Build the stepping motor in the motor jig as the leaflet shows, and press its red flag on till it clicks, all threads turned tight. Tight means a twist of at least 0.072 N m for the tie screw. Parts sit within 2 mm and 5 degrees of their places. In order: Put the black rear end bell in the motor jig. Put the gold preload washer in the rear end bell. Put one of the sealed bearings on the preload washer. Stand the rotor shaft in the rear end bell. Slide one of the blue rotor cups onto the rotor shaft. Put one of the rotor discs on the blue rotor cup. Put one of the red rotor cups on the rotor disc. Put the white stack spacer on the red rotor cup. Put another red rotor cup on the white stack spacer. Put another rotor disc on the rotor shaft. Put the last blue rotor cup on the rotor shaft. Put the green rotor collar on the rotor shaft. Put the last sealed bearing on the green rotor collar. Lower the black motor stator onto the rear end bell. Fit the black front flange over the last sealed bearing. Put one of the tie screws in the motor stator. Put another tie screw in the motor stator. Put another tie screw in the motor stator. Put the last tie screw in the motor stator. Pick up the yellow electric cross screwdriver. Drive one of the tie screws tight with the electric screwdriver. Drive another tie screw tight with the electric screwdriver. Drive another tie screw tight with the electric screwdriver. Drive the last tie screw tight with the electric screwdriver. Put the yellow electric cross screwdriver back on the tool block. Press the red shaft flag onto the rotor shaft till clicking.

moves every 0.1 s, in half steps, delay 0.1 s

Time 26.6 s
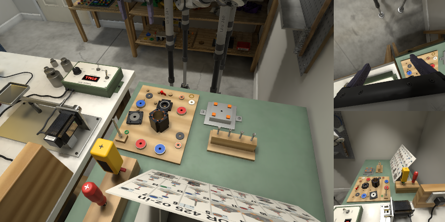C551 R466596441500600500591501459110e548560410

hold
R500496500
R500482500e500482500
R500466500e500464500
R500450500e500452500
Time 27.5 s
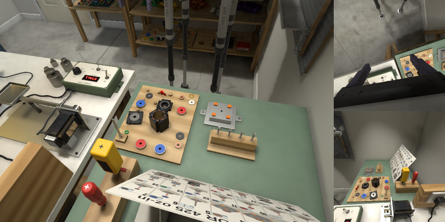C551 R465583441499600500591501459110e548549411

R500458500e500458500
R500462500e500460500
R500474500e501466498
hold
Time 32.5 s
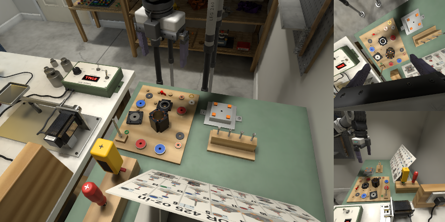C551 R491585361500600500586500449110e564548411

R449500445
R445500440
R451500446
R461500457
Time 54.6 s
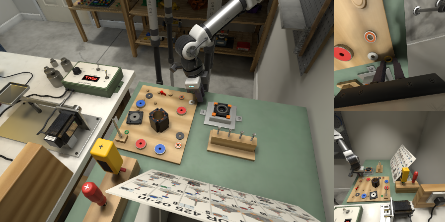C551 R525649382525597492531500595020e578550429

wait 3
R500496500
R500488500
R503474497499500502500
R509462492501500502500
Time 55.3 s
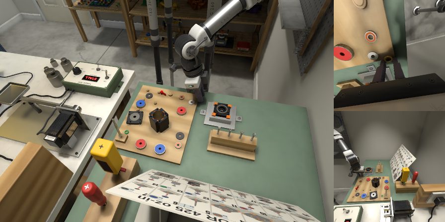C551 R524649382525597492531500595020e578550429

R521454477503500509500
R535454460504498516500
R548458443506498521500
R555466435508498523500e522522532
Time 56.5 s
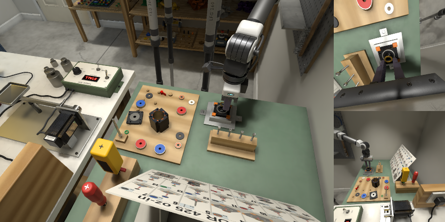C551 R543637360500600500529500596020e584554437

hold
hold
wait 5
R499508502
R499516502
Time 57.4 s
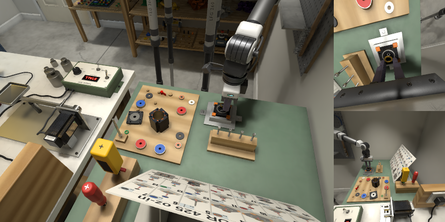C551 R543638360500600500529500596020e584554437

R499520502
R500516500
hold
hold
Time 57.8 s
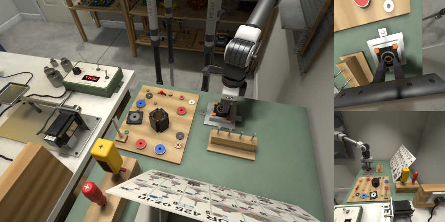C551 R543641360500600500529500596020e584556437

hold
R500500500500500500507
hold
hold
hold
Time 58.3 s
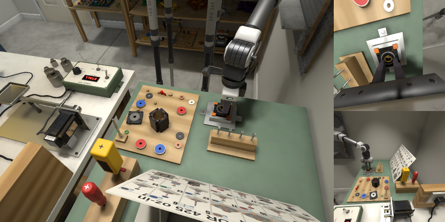C551 R543641360500600500529500596028e584556437

hold
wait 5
R500490500
R495478503500500500503
R480468513
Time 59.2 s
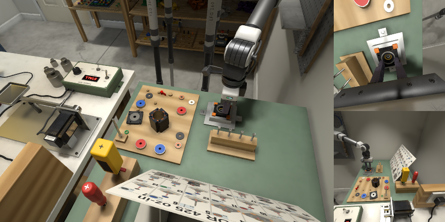C551 R543641360500600500529500596027e584556437

R457464525
R434470541
R416480550
R407492554
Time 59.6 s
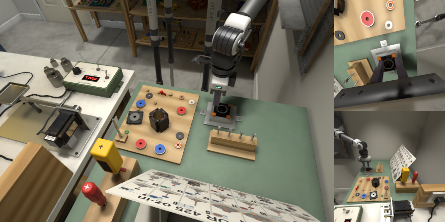C551 R533634366500600500529500596030e583551438

R406500556
R409508554
R414514552
R429522542
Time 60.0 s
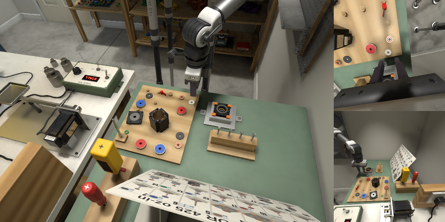C551 R514634378500600500529500596030e581548435

R449526531
R472526517
R488522507
R498514501
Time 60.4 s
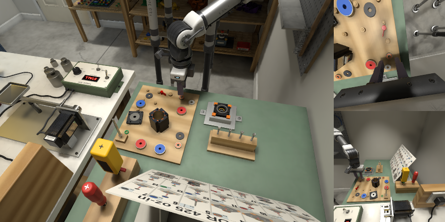C551 R505639383500600500529500596030e578549428

hold
hold
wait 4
R500508500
R500518500
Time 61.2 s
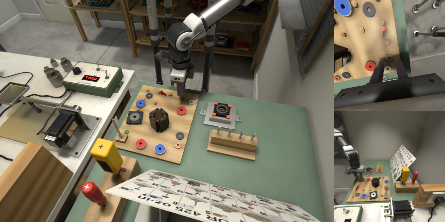C551 R505640383500600500529500596030e578550428

R500530500
R501534498
R500530500
R500520500
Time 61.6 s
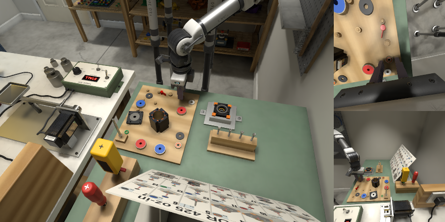C551 R505645383500600500529500596030e578553426

R502510501
hold
hold
R500500500500500500487
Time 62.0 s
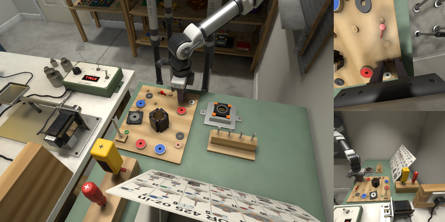C551 R505648383500600500529500596030e578555426

hold
hold
hold
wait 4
R500490500
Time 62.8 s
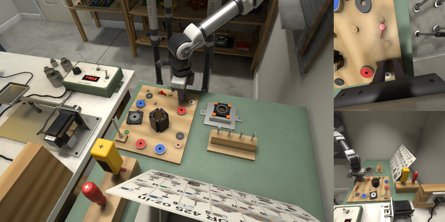C551 R505648383500600500529500596021e578555426

R503478497
R519464487
R538458476
R561458464
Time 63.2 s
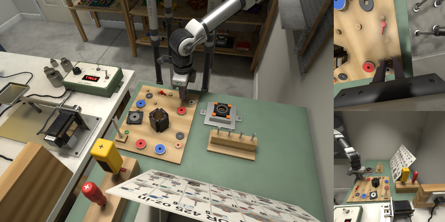C551 R507643382500600500529500596021e578552427

R576462454
R587468446
R587476445
R585484446
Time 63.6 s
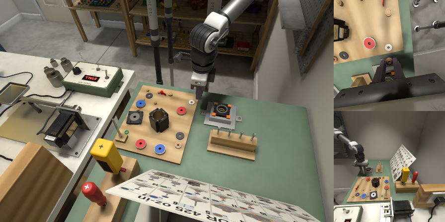C551 R523636372500600500529500596021e581549435

R579492450
R566504459
R551514469
R528518483
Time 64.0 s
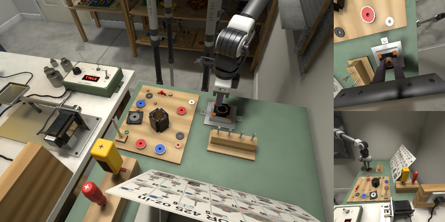C551 R538635362500600501529500596021e583551437

R511518493
R501512498
hold
hold
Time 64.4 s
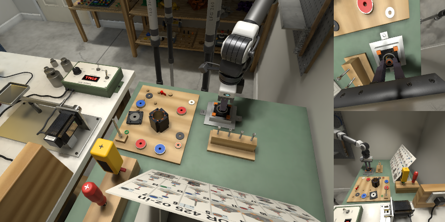C551 R540638360500600500529500596021e583553437

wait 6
R499508502
R498516501
R498518501
R500514500
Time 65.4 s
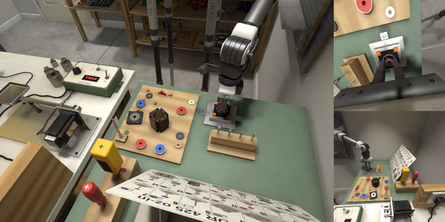C551 R540640361500600500529500596021e583554436

R502508501
hold
hold
hold
R500502500500500500510
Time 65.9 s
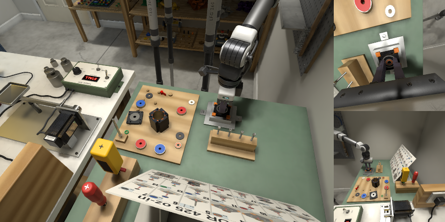C551 R540641361500600500529500596021e583555436

R500502500500500500507
hold
hold
hold
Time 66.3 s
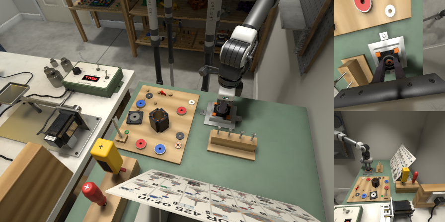C551 R540641361500600500529500596028e583555436

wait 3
R500494500
R500488500
hold
hold
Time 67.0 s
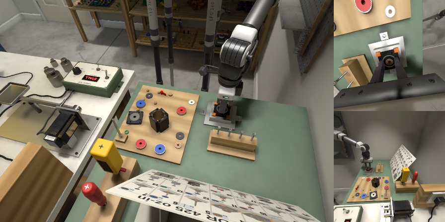C551 R540641361500600500529500596028e583554436

hold
R500500500500500500472
hold
hold
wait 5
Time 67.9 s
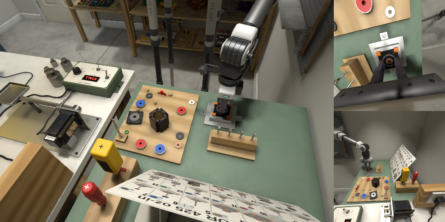C551 R540640361500600500529500596021e583554436

hold
hold
R500502500
R500508500
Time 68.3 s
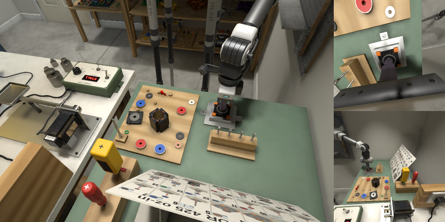C551 R540640361500600500529500596000e583554436

R500514500
R500516500
R500522500
R500528500
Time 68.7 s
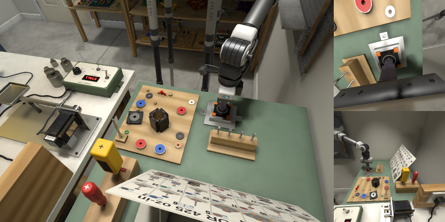C551 R540640361500600500529500596000e583554436

R500530500
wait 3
R500532500
R500534500
hold
hold
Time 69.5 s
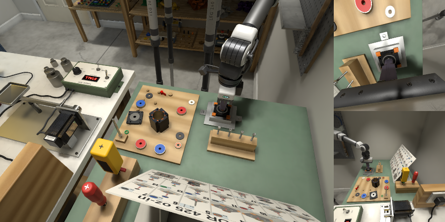C551 R540640361500600500529500596000e583555436

hold
R500538500
R500542500
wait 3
R500534500
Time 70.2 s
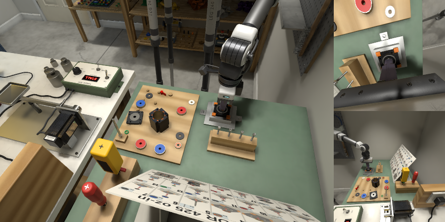C551 R540640361500600500529500596000e583555436

R500526500
R500512500
R498500499
R498492499
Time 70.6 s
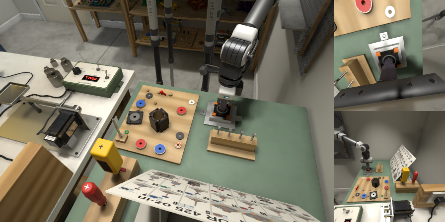C551 R540640361500600500529500596000e583555436

R500486500498500499532
hold
R500496500500500500500
hold
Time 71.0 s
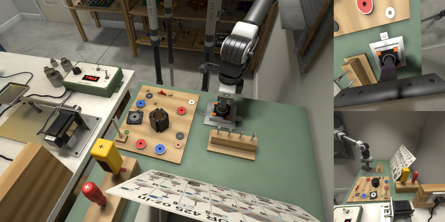C551 R540638361500600500529500596000e583553437

hold
hold
hold
hold
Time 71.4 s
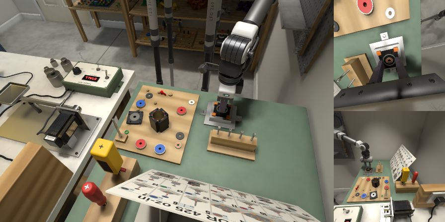C551 R540638361500600500529500596032e583553437

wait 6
R500500500500500500468
hold
hold
hold
hold
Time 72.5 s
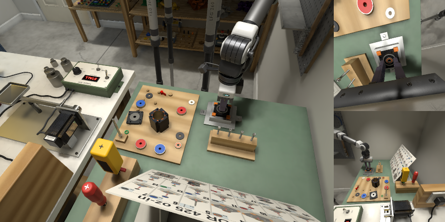C551 R540638361500600500529500596016e583553437

hold
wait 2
R500504500
R500508500
R498512501
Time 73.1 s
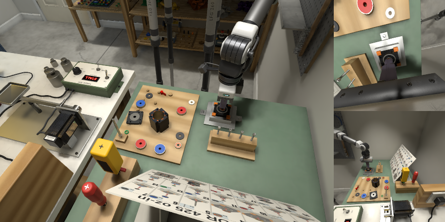C551 R540638361500600500529500596000e583553437

R498512501
R500510500
R500508500
R500510500
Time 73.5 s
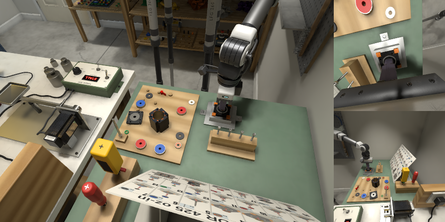C551 R540640361500600500529500596000e583554436

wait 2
R498510501
hold
R496510501
R495510503
hold
R495510503
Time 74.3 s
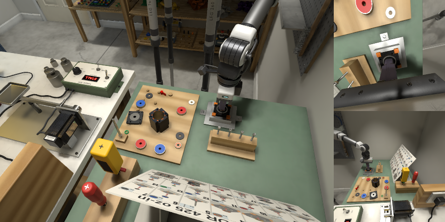C551 R539640361500600500529500596000e583554436

hold
hold
hold
R496510501502500507500
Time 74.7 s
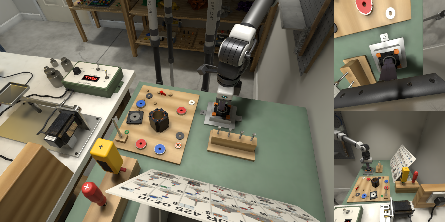C551 R539640361500600500529500596000e583554436

R495510503504500514500
R495510503507500519500
R495510503508500517500
hold
